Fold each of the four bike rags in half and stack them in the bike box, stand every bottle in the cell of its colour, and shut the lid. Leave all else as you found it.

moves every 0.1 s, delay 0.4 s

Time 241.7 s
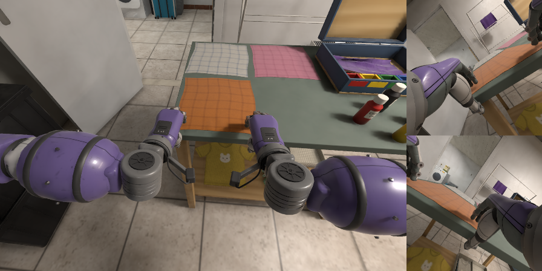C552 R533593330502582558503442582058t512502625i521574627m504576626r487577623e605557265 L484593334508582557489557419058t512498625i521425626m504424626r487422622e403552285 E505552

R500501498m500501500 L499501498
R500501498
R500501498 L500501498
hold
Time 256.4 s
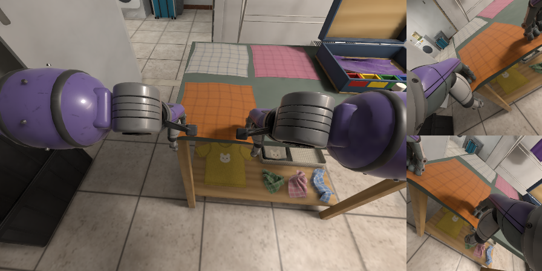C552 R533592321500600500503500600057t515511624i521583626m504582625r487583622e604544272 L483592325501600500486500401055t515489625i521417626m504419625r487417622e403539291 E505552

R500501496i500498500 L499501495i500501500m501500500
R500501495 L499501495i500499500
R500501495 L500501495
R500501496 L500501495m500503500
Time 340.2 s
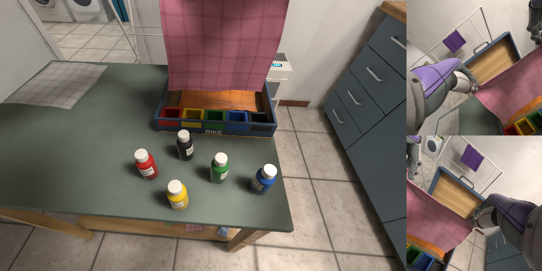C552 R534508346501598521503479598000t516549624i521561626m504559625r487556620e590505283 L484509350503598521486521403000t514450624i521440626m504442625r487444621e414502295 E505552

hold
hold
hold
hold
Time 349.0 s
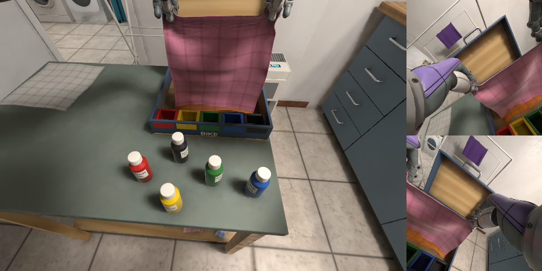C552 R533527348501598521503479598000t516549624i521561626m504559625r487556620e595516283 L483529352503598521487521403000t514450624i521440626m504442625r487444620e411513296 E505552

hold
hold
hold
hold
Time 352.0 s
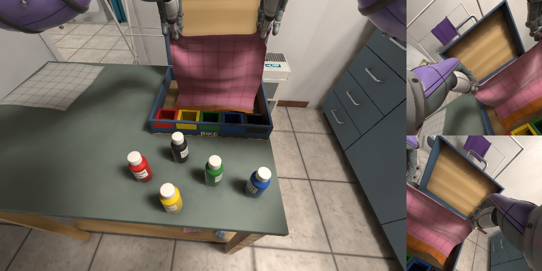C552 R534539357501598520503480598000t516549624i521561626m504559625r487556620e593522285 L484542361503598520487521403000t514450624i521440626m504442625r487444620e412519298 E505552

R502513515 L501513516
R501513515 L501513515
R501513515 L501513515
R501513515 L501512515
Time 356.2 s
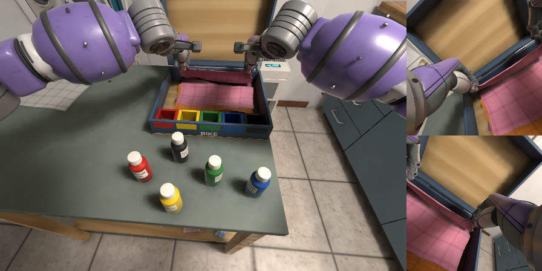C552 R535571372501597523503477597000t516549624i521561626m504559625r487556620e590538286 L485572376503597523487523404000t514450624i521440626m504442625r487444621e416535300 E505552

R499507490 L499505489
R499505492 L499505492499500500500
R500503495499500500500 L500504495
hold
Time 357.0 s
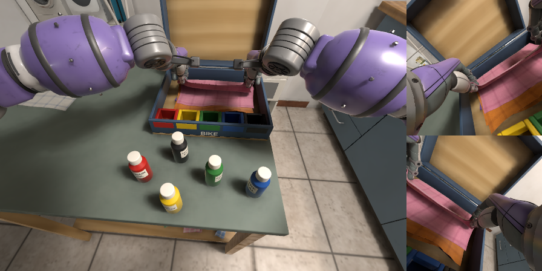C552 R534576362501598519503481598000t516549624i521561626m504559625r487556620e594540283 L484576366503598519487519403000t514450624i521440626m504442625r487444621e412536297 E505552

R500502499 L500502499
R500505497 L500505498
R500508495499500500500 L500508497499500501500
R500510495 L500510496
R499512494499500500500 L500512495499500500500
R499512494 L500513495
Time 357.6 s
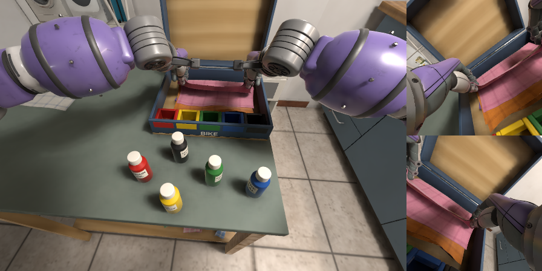C552 R534577361501598519503481598000t516549624i521561626m504559625r487556620e594540283 L484577365503598519487519403000t514450624i521440626m504442625r487444620e412536297 E505552

R499511494 L500512496499500500500
R500510495 L500511497
R500507497 L500508498e499500499
R500505498 L500505498
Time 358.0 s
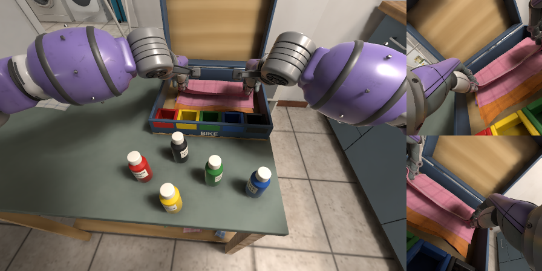C552 R534581359500598518503482598000t516549624i521561626m504559625r487556620e594543282 L484581364502598518487518402000t514450624i521440626m504442625r487444621e412538297 E505552

L500502499
hold
R500500500
hold
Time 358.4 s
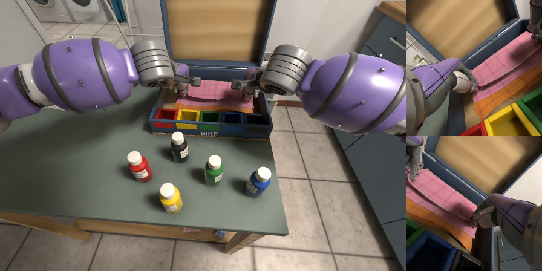C552 R534585357500598518503482598000t516549624i521561626m504559625r487556620e595545280 L484586362502599517487517402000t514450624i521440626m504442625r487444621e412540296 E505552

Ri499488496
R500500498t500506497i499493497m500499499r500503501 L499499498t502494497i499509497m500500499r500497501
R500499497t499489500i500501499m500505500r500509501 L499499497t501511501i500500499m500495500r500492501
R500498497t499480501i500506500m500508501r500510501 L500499497t501519501i500493499m500491501r500490501
Rt500480500i500507500m500509501r500510500 L500499498t502519500i500492499m500490501r500491500
R500499499t500483500 L500498499t500517500m500494500r500494500
R500499499t500492500i500502500m500502500r500503500 Lt500509500
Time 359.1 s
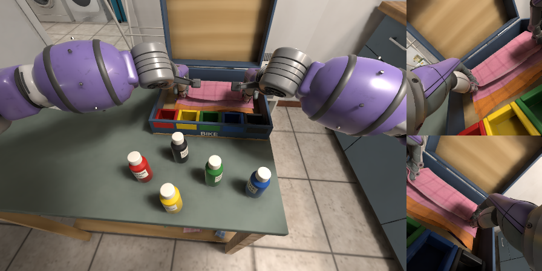C552 R534586357500598518503482598000t516549624i521561626m504559624r487556621e595545280 L484586362502599517487517402000t514451624i521440626m504442625r487444621e411540296 E505552

R500498499 L500498499
hold
R500499500 L500499499
R500498500 L500498499
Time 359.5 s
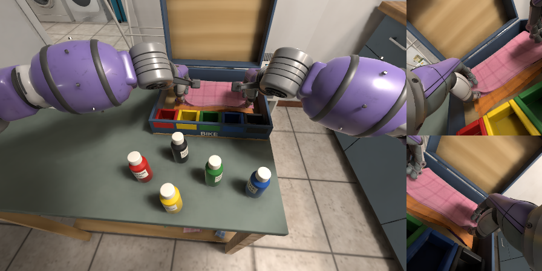C552 R534585356500598518503482598023t515529624i521567625m504568625r487568621e596545280 L484586361502599517487517402022t515470624i521433625m504432625r487433621e411540296 E505552

R500495499 L500494498
R499492498e502493501 L500491498
R500490498 L500490498
R500490498 L499490497
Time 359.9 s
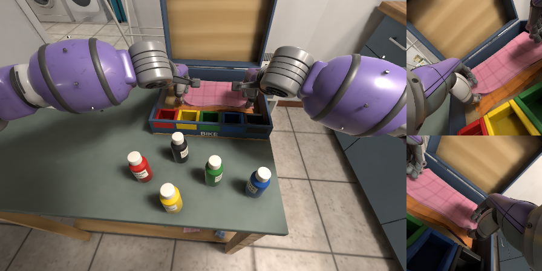C552 R534585356500598518503482598027t515525624i521568625m504568625r487569621e596545280 L484585361502599517487517402028t515475624i521432625m504432625r487431621e411540296 E505552

R500490498 L499489497
R499489498 L500488497
R499481497 L500481496
R499474496 L499474495e498485501
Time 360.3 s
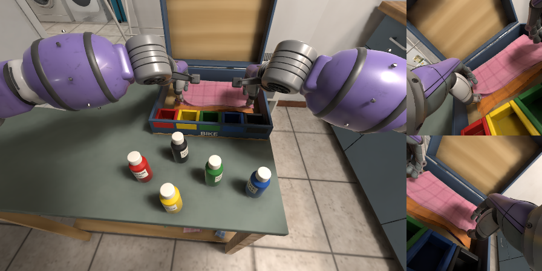C552 R534581355501598518503482598027t515525624i521568625m504568625r487569621e596543280 L484582360502599517487517402028t515475624i521432625m504432625r487431621e410538296 E505552

R500470495 L500469495e498483501
R500472496 L500472495e500487501
R500482498 L500482497e499491500
R500494499
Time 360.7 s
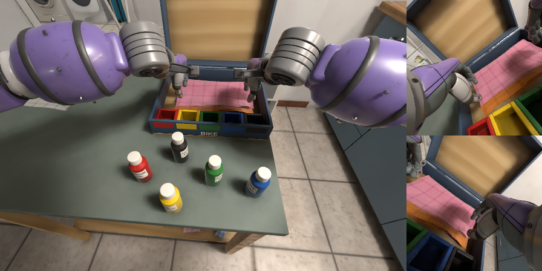C552 R533576354500598518503482598027t515525624i521568625m504568625r487569621e597540280 L484576358502599517487517402028t515475624i521432625m504432625r487431621e410536296 E505552

hold
hold
hold
B499501500
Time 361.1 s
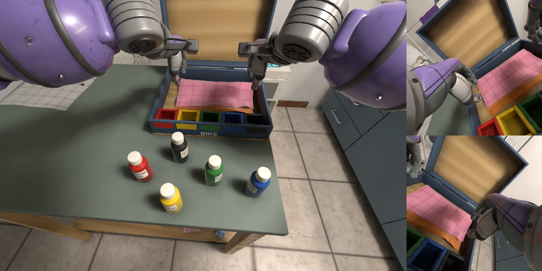C552 R534565352500598518503482598027t515525624i521568625m504568625r487569621e597535281 L484565356502598517487517402028t515475624i521432625m504432625r487431621e409530296 E505552

B499503500
B498506500
B497509500
B496511500
B496513500
B495515500
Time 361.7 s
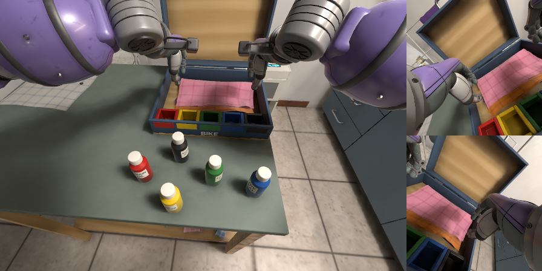C552 R533565352500598518503482598027t515525624i521568625m504568625r487569621e597535281 L484565356502599517487517402028t515475624i521432625m504432625r487431621e409530296 E505552

B494517500
B493519500
B492521500
B492523500
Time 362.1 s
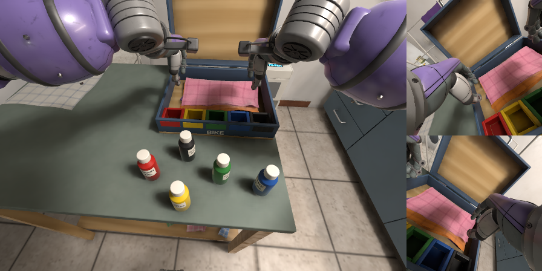C552 R533565352500598518503482598027t515525624i521568625m504568625r487569621e597535281 L484565356502599517487517402028t515475624i521432625m504432625r487431621e409530296 E505552

B492525501
L500500500 B491527501
B490528500
B489530500
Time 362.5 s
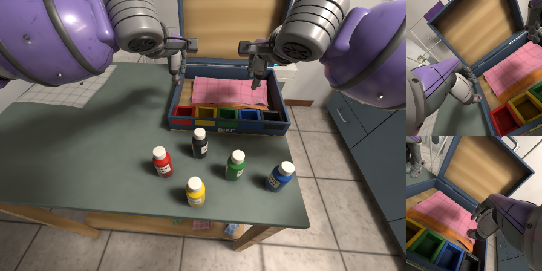C552 R533565352500598518503482598027t515525624i521568625m504568625r487569621e597535281 L484565356502599517487517402028t515475624i521432625m504432625r487431621e409530296 E505552

B488532500
B488534500
B488534500
B488536500
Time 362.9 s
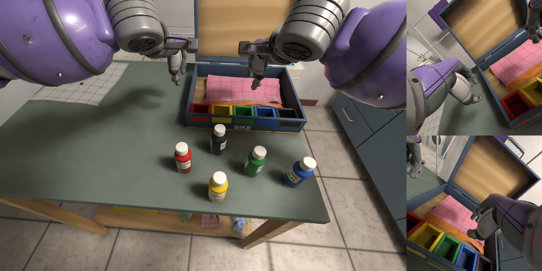C552 R533565352500598518503482598027t515525624i521568625m504568625r487569621e597535281 L484565356502599517487517402028t515475624i521432625m504432625r487431621e409530296 E505552

B487537500
B487538501
B486538501
B486539500
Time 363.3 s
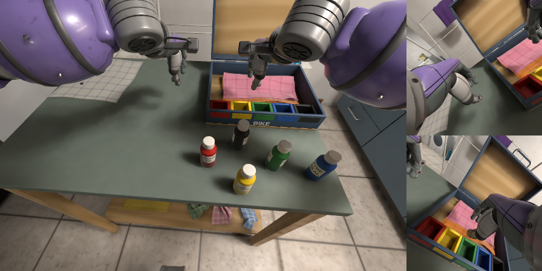C552 R534565352501598518503482598027t515525624i521568625m504568625r487569621e597535281 L484565356502599517487517402028t515475624i521432625m504432625r487431621e409530296 E505552

B486539500
B486541500
B486540500
B485541500
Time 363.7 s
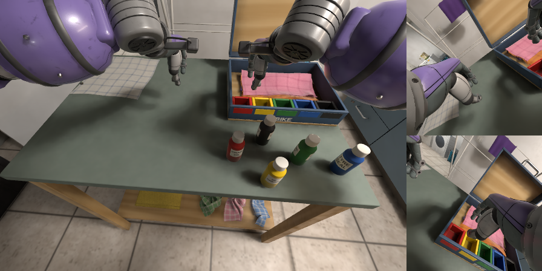C552 R534565352501598518503482598027t515525624i521568625m504568625r487569621e597535281 L484565356502599517487517402028t515475624i521432625m504432625r487431621e409530296 E505552

B485541501
B486540501
B486539500
B486540500
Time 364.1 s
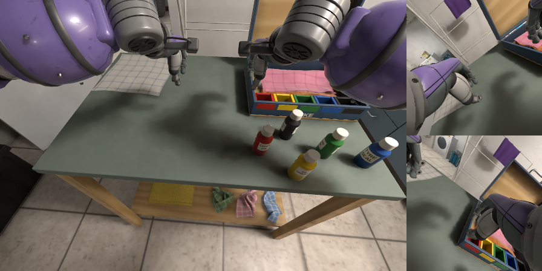C552 R534565352501598518503482598027t515525624i521568625m504568625r487569621e597535281 L484565356502599517487517402028t515475624i521432625m504432625r487431621e409530296 E505552

B486540500
B487539500
B487538500
B487537501
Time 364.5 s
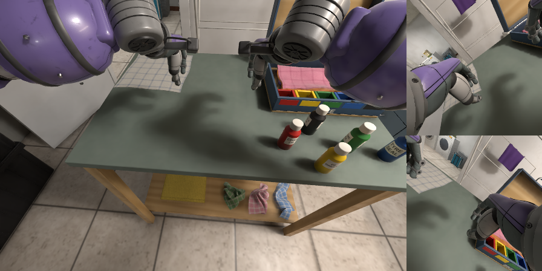C552 R534565352501598518503482598027t515525624i521568625m504568625r487569621e597535281 L484565356502599517487517402028t515475624i521432625m504432625r487431621e409530296 E505552

B487535501
B487535500
B488534500
B489532500
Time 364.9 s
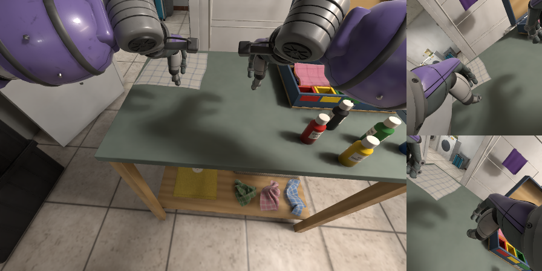C552 R533565352500598518503482598027t515525624i521568625m504568625r487569621e597535281 L484565356502599517487517402028t515475624i521432625m504432625r487431621e409530296 E505552

B489531500
B490529500
B491527500
B491525500
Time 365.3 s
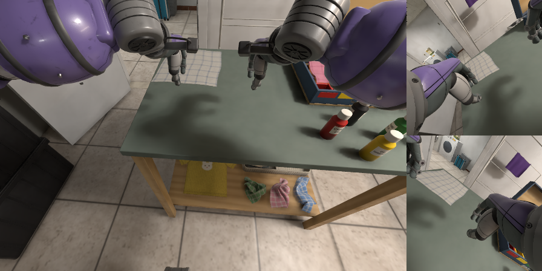C552 R534565352501598518503482598027t515525624i521568625m504568625r487569621e597535281 L484565356502599517487517402028t515475624i521432625m504432625r487431621e409530296 E505552

B492523501
B492521501
B493519500
B494517500
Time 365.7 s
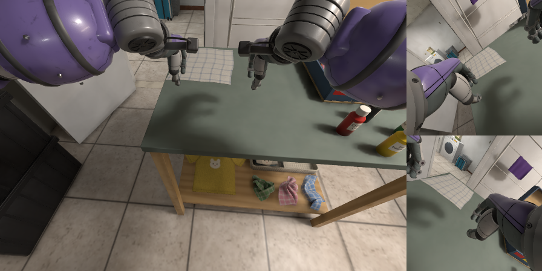C552 R534565352501598518503482598027t515525624i521568625m504568625r487569621e597535281 L484565356502599517487517402028t515475624i521432625m504432625r487431621e409530296 E505552

B495515500
B496513500
B496510500
B497508500
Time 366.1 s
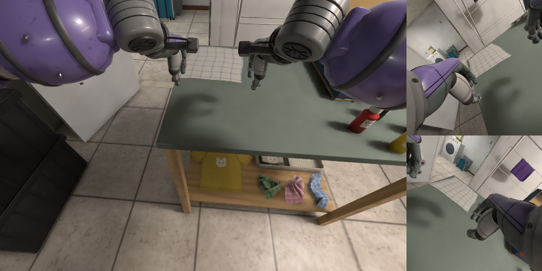C552 R534565352501598518503482598027t515525624i521568625m504568625r487569621e597535281 L484565356502599517487517402028t515475624i521432625m504432625r487431621e409530296 E505552

B498506500
B499504500
hold
hold
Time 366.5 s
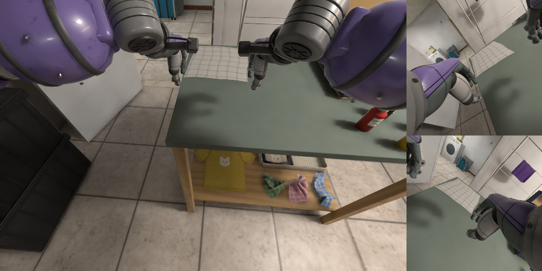C552 R534565352501598518503482598027t515525624i521568625m504568625r487569621e597535281 L484565356502599517487517402028t515475624i521432625m504432625r487431621e409530296 E505552

hold
hold
hold
R501503506499500500500t500496500i500504500m500504500r500504500 L501503507499500500500t500504500i500496500m500496500r500496500
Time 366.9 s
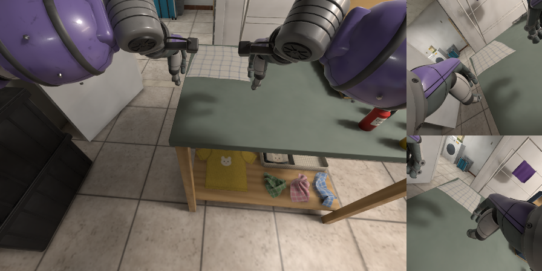C552 R534565352501598518503482598027t515525624i521568625m504568625r487569621e597535281 L484565356502599517487517402028t515475624i521432625m504432625r487431621e409530296 E505552

R502506513t500491500i500510500m500509500r500509500 L502506514t500510500i500490500m500490500r500490500
R503510521498500500500t500486500i500514500m500514500r500512500 L503511522498500500500t500515500i500485500m500485500r500485500
R504513526497500500500t500483500i500517500m500516500r500514501 L504513527497500501500t500517500i500483500m500483500r500483500
R504515530496500500500t500483500i500517500m500517500r500516500 L505514531496500501500t500517500i500484500m500484500r500484500
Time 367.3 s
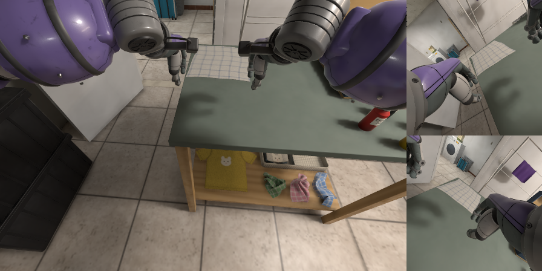C552 R534565352501598518503482598028t515525624i521568625m504568625r487569621e597535281 L484565357502599517487517402028t515475624i521432625m504432625r487431621e409530296 E505552

R505515532496500500500t500488500r500513500 L505515534497500500500t500511500
R505515533496500500500 L505516535497500500500e523502510
R504516533497501500500 L505516535497501500500
R504516533497501500500e477500512 L505515534497501501500
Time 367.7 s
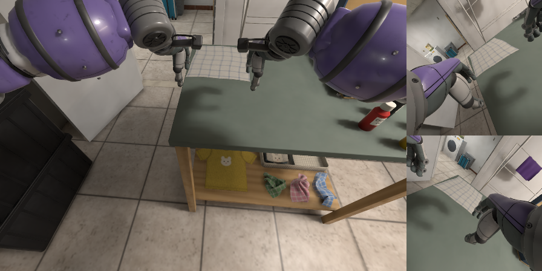C552 R535570362500599513503487599060t515510625i521585626m504584625r487583622e594537284 L485569366501599513487513402062t515491624i521414625m504414625r487414622e414532299 E505552

R505517533497500500500e474499513 L504517535497500501500
R504518532497500500500e471500512 L504519534497500500500
R503521529497500500500 L504522531497500500500
R502522524498500500500 L503523525498500500500
